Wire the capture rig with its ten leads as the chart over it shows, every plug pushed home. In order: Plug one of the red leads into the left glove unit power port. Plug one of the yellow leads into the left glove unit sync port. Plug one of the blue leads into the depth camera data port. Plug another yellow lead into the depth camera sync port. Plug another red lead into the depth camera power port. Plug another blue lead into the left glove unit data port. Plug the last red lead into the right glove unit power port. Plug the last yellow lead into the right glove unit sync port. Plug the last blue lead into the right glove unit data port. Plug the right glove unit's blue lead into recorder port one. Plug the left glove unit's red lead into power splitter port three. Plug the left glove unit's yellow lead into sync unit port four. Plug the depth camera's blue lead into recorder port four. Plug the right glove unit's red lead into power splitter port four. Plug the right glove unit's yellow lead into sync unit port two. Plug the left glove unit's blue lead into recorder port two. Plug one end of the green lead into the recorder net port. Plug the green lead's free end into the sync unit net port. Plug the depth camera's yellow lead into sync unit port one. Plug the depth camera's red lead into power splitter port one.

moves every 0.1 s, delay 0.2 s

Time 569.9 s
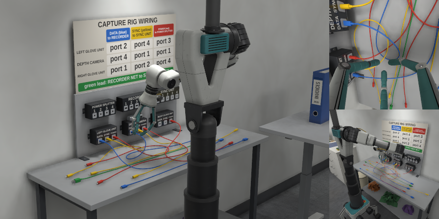C516 R470687807470595505534516408024t500481700i516509699m484509700e574602844

R466500450500482499500
R482503445500482499500
R498506441500483499500
R518509442500485499500
R532511447500485499500e500511495
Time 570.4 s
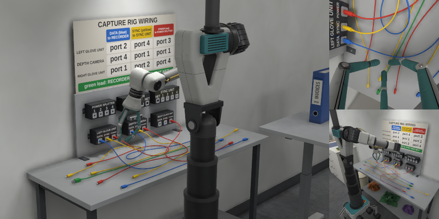C516 R456688782472596497559515421024t500481700i516509699m484509700e549608839

R541514450499484499500
R541516454499483499500
R534521457499486499500
R525525462500490499500
R513527471500494499500
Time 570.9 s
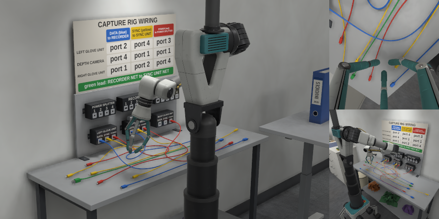C516 R471694762474596491575514435024t500481700i516509699m484509700e549612837

R503525480500496499500
R499517488
R498508494
hold
hold
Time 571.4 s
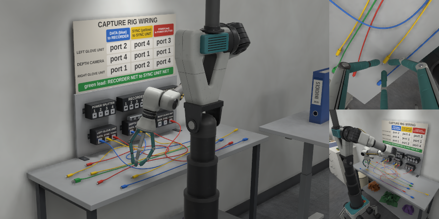C516 R475704752476596489580513441024t500481700i516509699m484509700e547621831

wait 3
R500500499
hold
hold
R502510498
R503520497501501501500
R503526496
R501525497
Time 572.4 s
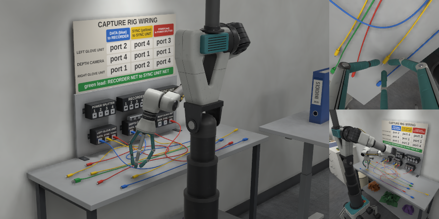C516 R475707752476596489580513441024t500481700i516509699m484509700e548622831

R500523498
R500521500
R499518500
R499515500
R499513500i505503503
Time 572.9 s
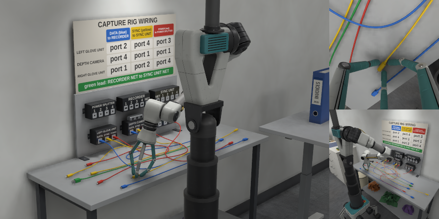C516 R475717752475596489579514441021t500481700i512507697m484509700e549627828

Ri509505505
R499511500500501499500i510506507
Ri512507507
Ri514507508
Ri516509509m500500501
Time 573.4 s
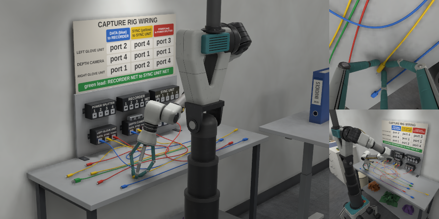C516 R475717752475596489579514441019t500481700i508505695m484509699e549627828

Ri517509509
Rt500505500i506503506m504498501
Ri504502505
Rt500506500i503501504
Rt500501500i507504504m505497500
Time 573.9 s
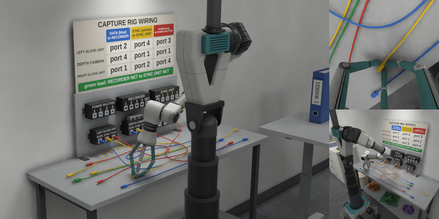C516 R475717752475596489579514440016t500484700i507504696m485509700e549627828

Ri507504503
hold
Rm504497500
R501511500
hold
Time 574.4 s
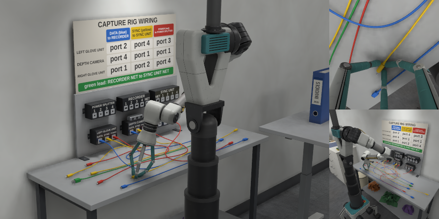C516 R475717752474596489579514440014t500484700i507504696m486508699e549627828

Rm504498500
Rm500501500
Rt500511496i494496499m514493495
Rt500523491i480488492m528485488
Rt500531486i470482484m537480480
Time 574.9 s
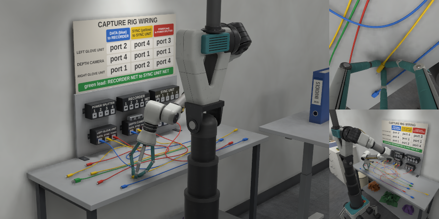C516 R475717752474596489579515440011t500485699i506505695m488506698e549627828

Rm532481483
Rt500529488
R504508499i475482485
R503506499
R503503499
R503500499
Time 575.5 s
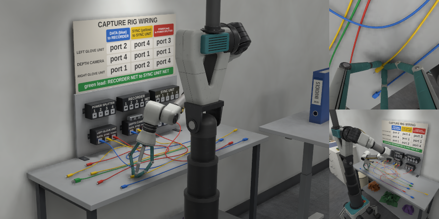C516 R474718752474596489579515440004t500487697i502505695m494504696e549627828

R503497499
R503493499
R501488499
R500484499t500521493i483486491m523485489
R500482499t500519494i485487493m520487490
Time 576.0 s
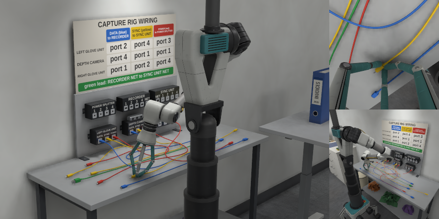C516 R475716752475596489579514440004t500488697i502505695m494505697e549626828

R500479499t500519493i485487492
R500477499
R500475499
R500479498
R500487498
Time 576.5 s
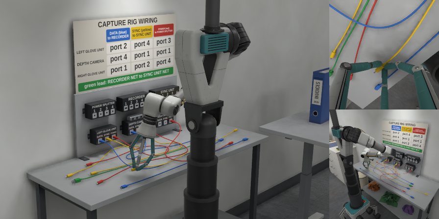C516 R475707752475596489579514440005t500488698i503505696m494505697e548623830

R500494498
hold
hold
hold
R504494510500502500500
R507488523500505500500
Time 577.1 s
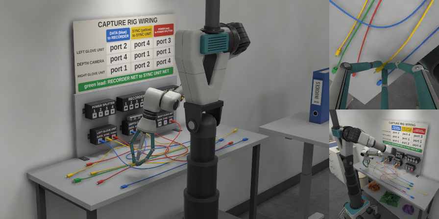C516 R475704752475596489579514440005t500488698i503505696m494505697e547621831

R506482538500508500500
R501479546500510500500
R489480550500514500500
R477483549500517499500i484487491m520485489
R466486547501518499500
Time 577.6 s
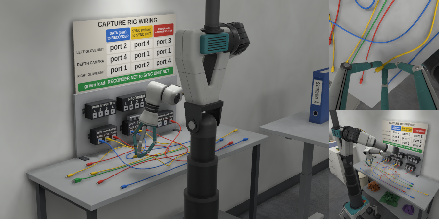C516 R476697768474596492571514431005t500488698i503505696m494505697e557614838

R458488546501518499500
R456489546501517500500
R457490547501517500500
R468491551500517500500
R481491555500518500500
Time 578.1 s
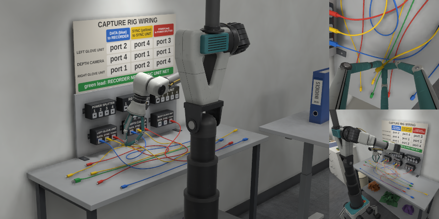C516 R459693789474597499551513415005t500487698i502505695m494505697e552608839

R501493554501519500500e519488509
R518495552501520500500
R533497548501519500500
R541498547501518500500
R545499545501517500500
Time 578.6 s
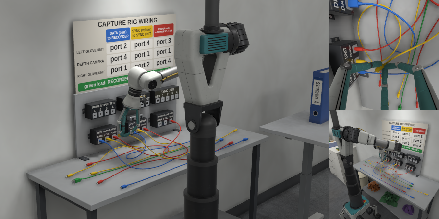C516 R459690813475597507525513404005t500487698i502505695m494505697e560604843

R546499545500517500500
R546499545500517500500
R546499545500516500500
R546499545501516499500
R546499545500516499500e543482498
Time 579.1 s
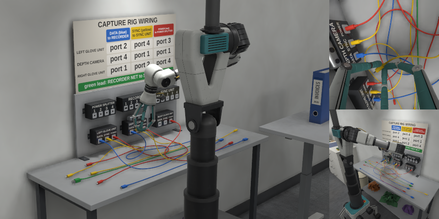C516 R478690834477597513500513401005t500487698i502505695m494505697e582600845

R546499545500516499500
R546498545500516499500
R546498545501517499500
R546499545501517500500
R544500544500518500500
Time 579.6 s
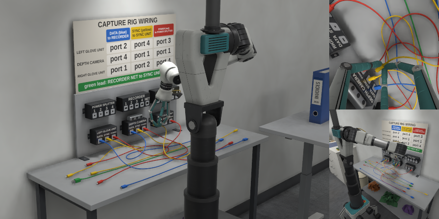C516 R498690855482597518476513404005t500487698i502505695m494505697e599593843

R541501543500518500500
R533503543501516499500
R525508541501513499500
R510514537
R499518532500504500500
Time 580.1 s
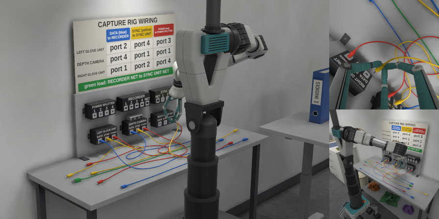C516 R515692875488597522453514413005t500487698i502505695m494505697e608590841

R491517524
R489514516
R492508508
R496503503501500500500
hold
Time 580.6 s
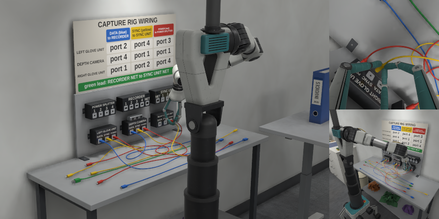C516 R513699885488597522450513414005t500487698i502505695m494505697e603593842

hold
hold
R498498499501499501500
R497498501501498501500
R496497502
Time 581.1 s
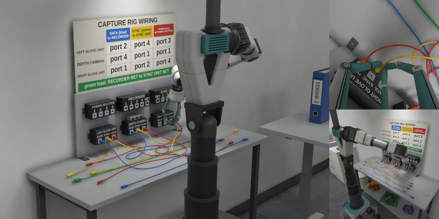C516 R512699886488597522451514414005t500487698i502505695m494505697e601594842

R495498503e495497502
R495498503
R495498503
R495498503
R495498503
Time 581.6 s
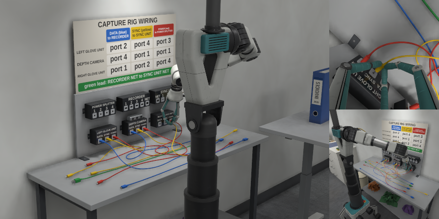C516 R510699887487597523452514414005t500487698i502505695m494505697e600593843

R497498501502500502500
R498498500505500505500t500520492i482486490m522484487
R500498499507500507500t500523491i478484488m526482485
R500499498507500507500t500526489i475482485m529480483
R499499498505500505500t500528488i473481483m530479481
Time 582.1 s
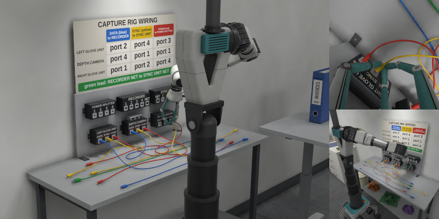C516 R509699888483595526451515414004t500488698i503505695m494505697e601594842

R499498499i473481484
Ri474481484
hold
hold
R496497501
R495497503
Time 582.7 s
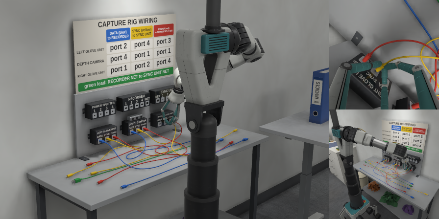C516 R509699888480593530450517415004t500488698i502505695m494505697e604594841

R493496505
R493496505
R492495505
R491495506
R490495507
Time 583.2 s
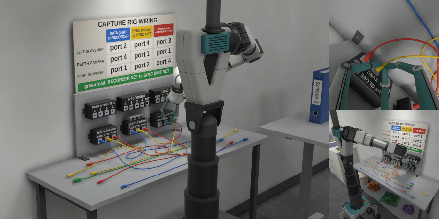C516 R508699889480593530450516415004t500488698i503506695m495505696e602594841

R489494508
R490495506
R492495504t501526489m528477482
R497497501
R500498498
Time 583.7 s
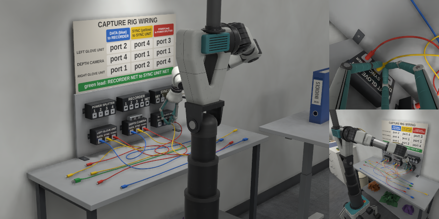C516 R507699890481594530450517415004t500489697i505506696m496506696e601595842

R501499497
Rt501526490i470480483
hold
hold
R500498498t500514495i485490493m515488492
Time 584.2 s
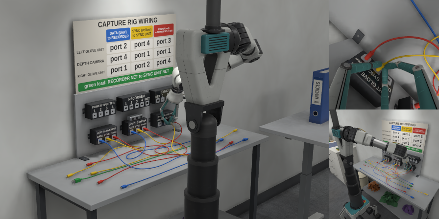C516 R507699890480593530450517415004t500488698i503505695m495505697e602595842

R501498498t500501500i500500501m501500500
R502498497t500499500i501501500m499501500
Rt500499500i501500500
R502498496t500499499i502500499m499500499
R503496496t500498500i503501500m499501500
R504492495t500497500i504502500m498501500
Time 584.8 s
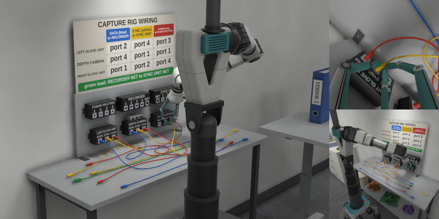C516 R508699889479593530450517415009t500486698i505507696m493507697e603595841

R505489494t500498500i503501500
R503490495i505501501m494502501
Rt500498501i507501503m493503502
R500497498t500497502i507502503m493502502
Ri505501502m496501501
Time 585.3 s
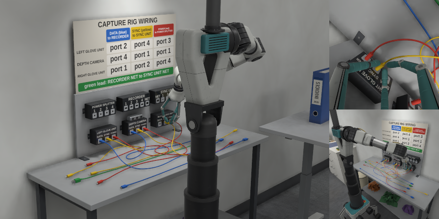C516 R510696888479593530450517415019t500483698i512509697m487509698e605593841

R500498498t500498501i503501501
Rt500499500m499501500
hold
Ri501500500m499500500
R500498498
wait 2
R509494490500498500500t500503499i497498499m503498499
R518490480500496500500t500511496i486492495m513493495
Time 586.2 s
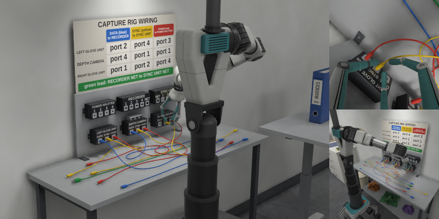C516 R510696888479593530450517415028t500479700i518510699m482510699e606593841

R529485469500494500500t500504499i496497499m504498499
R533482461500492500500t500510497i488493496m512493496
R528481451500491500500t500494502i508504503m493504503
R518482444500490499500t500493502i508505503
R499486442500487499500t500492503
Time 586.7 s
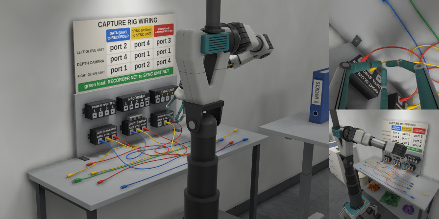C516 R519691877477593529457517411004t500490696i506503696m493504696e619586836

R482491444499484499500
R467495448499483499500
R458498450499484499500e474515512
R453499450500485499500e466517515
R452499451500486499500e462519515
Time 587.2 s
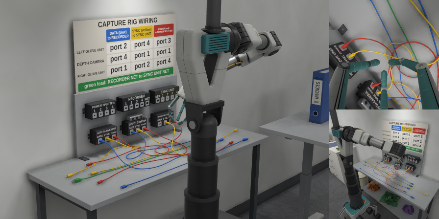C516 R515687854472593523477517404025t500481700i516510700m484509699e618588836

R452498450500486499500
R453499450500486499500
R452498451500486499500
R452498451500486499500
R452498451500486500500
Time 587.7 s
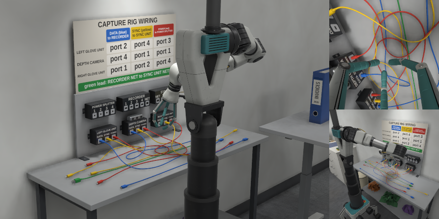C516 R496687834470594518495517402025t500481700i516510700m484509699e603595841

R453499450500486500500
R453499450500486499500e445516501
R452499450500486499500e442513499
R452499451500486499500e442510497
R452499451500486500500
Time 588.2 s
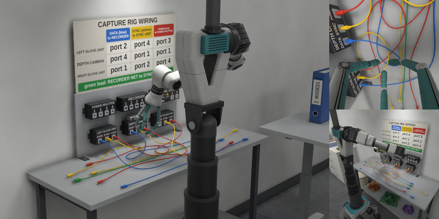C516 R476687813468594511516517403025t500481700i516510700m484509699e580605843

R453499450500486500500
R453498450500486500500
R457499447500485499500
R465500444500483499500
R480503439500483499500
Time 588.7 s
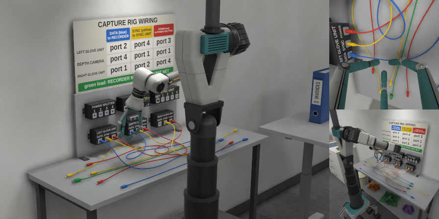C516 R453687789467594504539517409025t500481700i516510700m484509699e548610838

R495504436500484500500
R511507436500486500500
R523507438499486500500
R530508439499486499500
R533508441500486499500
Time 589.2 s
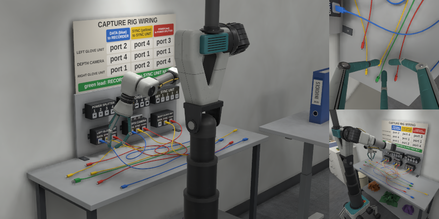C516 R448689765469595497557517420025t500481700i516510700m484509699e535614831

R532511441500484499500
R530513443500483499500
R524518448500486499500
R517523454
R508526466500496500500
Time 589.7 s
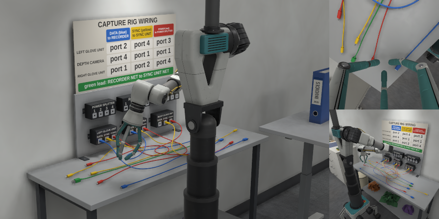C516 R463694737471595489576515437025t500481700i516510700m484509699e529622822

R502525477500497500500
R499518488
hold
hold
hold
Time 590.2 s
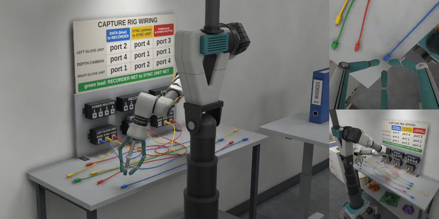C516 R466704725473595488580515442025t500481700i516510700m484509699e527629815

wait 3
R500500499
hold
hold
R501510498500501500500
R501520498
R501527498500502500500
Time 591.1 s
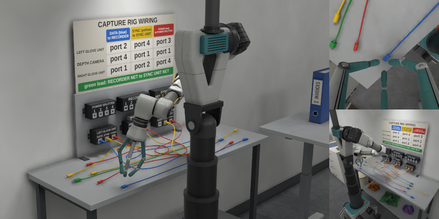C516 R466705725473595487580515441025t500481700i516510700m484509699e527629815

R500526498500501500500
R499523499
R499521499
R499518500
R499516500
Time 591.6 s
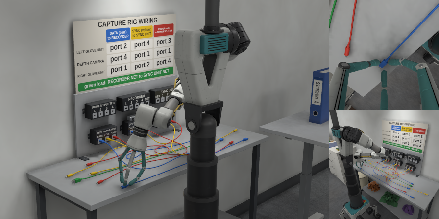C516 R466716725473595488579515440024t500481700i516509699m484509699e529633812

R499513500
Ri509505506
R499510500i512506507
Ri514507507m500500501
Ri516508508
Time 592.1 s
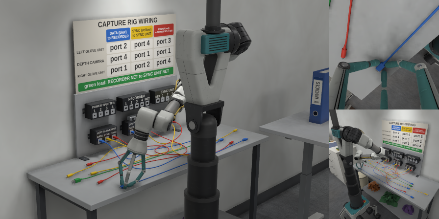C516 R466717725472595487579515441018t500481699i508505695m484509699e530634812

Ri518509509
Rt500505500i507503506m503498501
Ri505502505m504498500
Rt500506500i504502505
Rt500500499i508504504m505497500
Rt500499500
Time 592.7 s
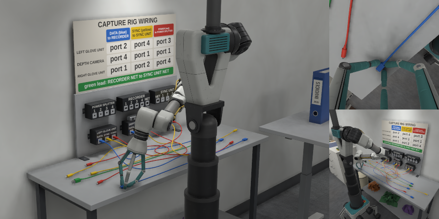C516 R465717725472595487579515441015t500483700i506505696m485508699e530634812

hold
hold
Rm504499500
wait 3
Rm500501500
Rt500507498i499500502m508496498
Rt500514495i490495498m517491494
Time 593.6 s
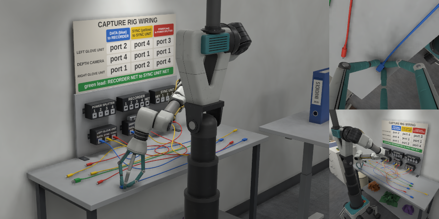C516 R465717725472595487579515441014t500482699i507504695m487507699e530634812

Rt500520493i484491494m524487490
hold
hold
hold
R503507500
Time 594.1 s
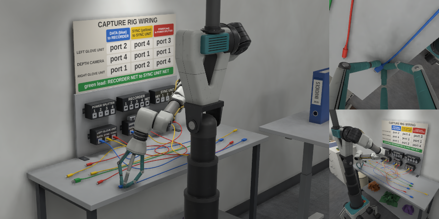C516 R465718725471595487579516440007t500485698i501504695m491505697e530634812

R503505500
R502501500
R502497500
R502491500
R501484499
R500478499t500511497i495494498m510491496
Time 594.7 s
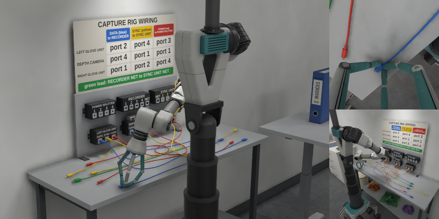C516 R465717725472595488579515440006t500486698i502505695m493506697e530634812

R500475499
R500474499
R500474499
R500479498
R500487498
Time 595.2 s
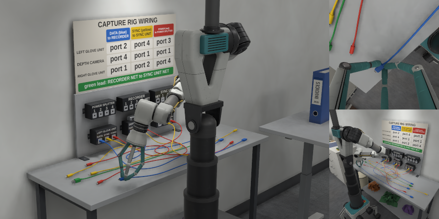C516 R465707726472595488579515440007t500485698i503505696m493506698e528630814

hold
hold
Ri493493496m510490495
hold
R501499501
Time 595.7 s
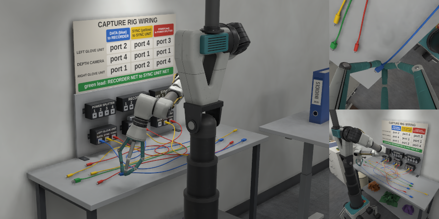C516 R465704725473595488579515440007t500485698i503505696m492506698e527629815

R504495511500503499500
R508489524500506499500
R513485538499509499500
R516483548499511499500i494494497m510489495
R518485554499511499500
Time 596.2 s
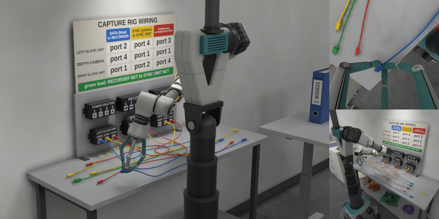C516 R468701733473596489575514436007t500485698i502505695m492506697e531627820

R518488555500512499500
R517492554500515499500
R517495552500519498500
R518497554499520498500
R519498558499520498500
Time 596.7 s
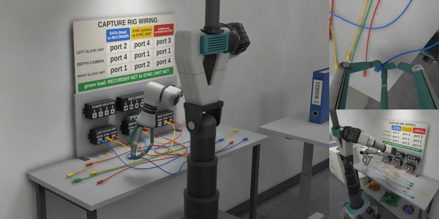C516 R475696757472596493561512421007t500485699i502505695m492505698e550620833

R520499562500519498500
R520498562500519498500
R521499562500518498500
R520498563499518498500
R521499563499518498500e546473508
